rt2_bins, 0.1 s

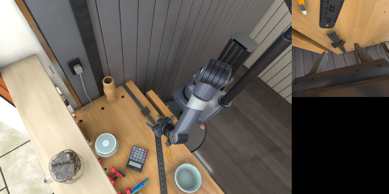R 412 2 65, 0 -75 -66, 100 0 1, 74. Camera 721 237 1020, -33 -35 -87, -80 59 7

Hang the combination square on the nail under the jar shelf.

0 126 117 122 128 128 128 83
